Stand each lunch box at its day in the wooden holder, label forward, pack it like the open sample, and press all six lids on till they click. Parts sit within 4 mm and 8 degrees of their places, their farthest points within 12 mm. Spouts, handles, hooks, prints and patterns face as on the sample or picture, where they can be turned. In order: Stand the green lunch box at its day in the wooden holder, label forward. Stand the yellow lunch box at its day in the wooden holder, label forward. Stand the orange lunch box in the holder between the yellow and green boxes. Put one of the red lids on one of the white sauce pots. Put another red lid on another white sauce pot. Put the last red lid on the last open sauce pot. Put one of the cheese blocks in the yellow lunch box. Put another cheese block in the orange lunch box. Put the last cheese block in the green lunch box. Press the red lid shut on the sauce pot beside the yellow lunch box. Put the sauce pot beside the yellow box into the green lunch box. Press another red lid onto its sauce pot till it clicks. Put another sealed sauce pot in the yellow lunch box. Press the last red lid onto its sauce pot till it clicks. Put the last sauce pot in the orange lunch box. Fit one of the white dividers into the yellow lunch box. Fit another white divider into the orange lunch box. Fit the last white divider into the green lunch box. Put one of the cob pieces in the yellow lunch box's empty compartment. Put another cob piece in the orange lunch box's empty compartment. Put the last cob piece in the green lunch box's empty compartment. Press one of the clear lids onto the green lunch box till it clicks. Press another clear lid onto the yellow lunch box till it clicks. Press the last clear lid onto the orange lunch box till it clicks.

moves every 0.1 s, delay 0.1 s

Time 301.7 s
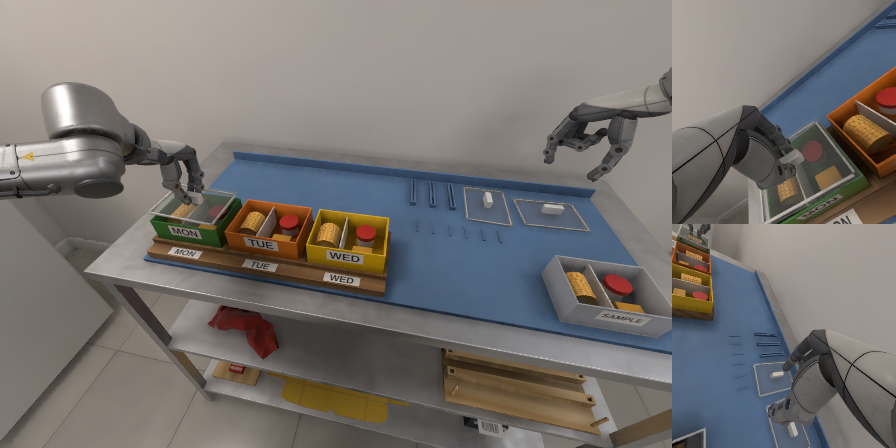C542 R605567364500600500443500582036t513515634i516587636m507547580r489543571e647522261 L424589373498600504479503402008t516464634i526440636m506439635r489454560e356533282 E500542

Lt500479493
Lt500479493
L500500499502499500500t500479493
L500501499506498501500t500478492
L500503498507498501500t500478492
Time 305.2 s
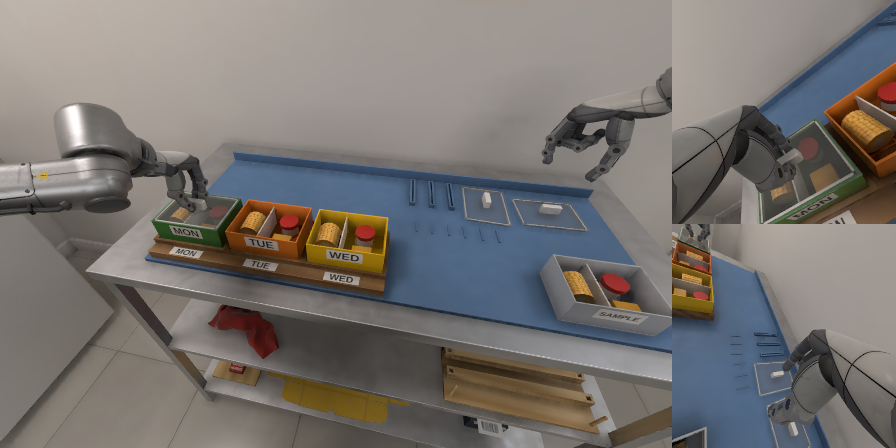C542 R605567365500600500443500582036t513515634i516587636m507547580r489543571e646523263 L424594374500600505481505402010t516464633i526438636m506437635r489454560e356537284 E500542

Lt499506501i500494500m500495500r500500501
Lt499508502i500490500m500494500r500502505
Lt498509502i499490500r500501506
Lt498511503i499491500r500501506
L499515500t498508503i500497500m501500500r500501507
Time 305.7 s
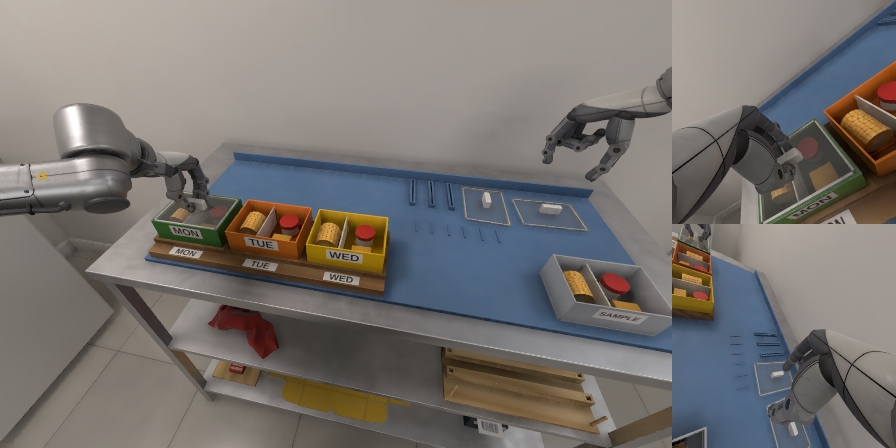C542 R605567365500600500443500582036t513515634i516587636m507547580r489543571e646522263 L424594374500600505481505402016t516464632i525432635m506432635r489455564e355537284 E500542

L500510499t499497501i500505500m500504499r500501503e500501501
L500504499t500489498i499511498m500508497r500500498
L501499499t501485496i499511498m500509497
L501495499t501485496i499507498r500500497
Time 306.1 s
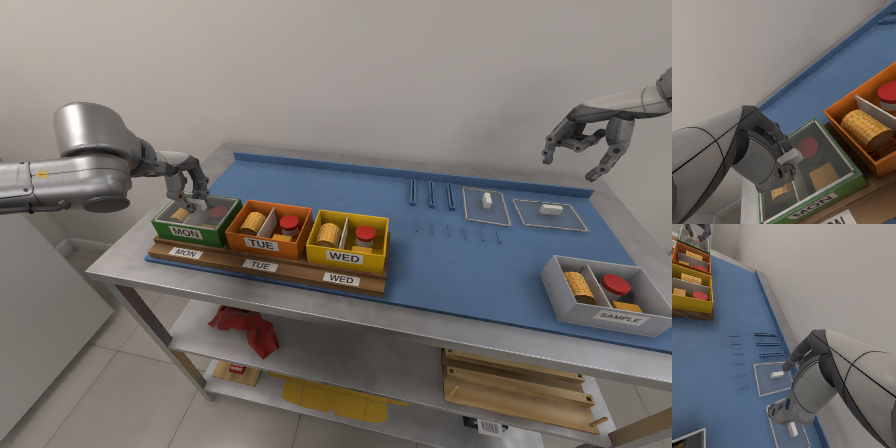C542 R605567365500600500443500582036t513515634i516587636m507547580r489543571e647522262 L424594373500600504481504402012t516464632i525434634m506436634r489456569e356536283 E500542

L501492499t500489497i500503500m500504499r500500497
L501491499t500494499i500501500m499503499
Lt499498499i500501500m499502499r500499497
Lt499500500i501500500m500501499r500499497
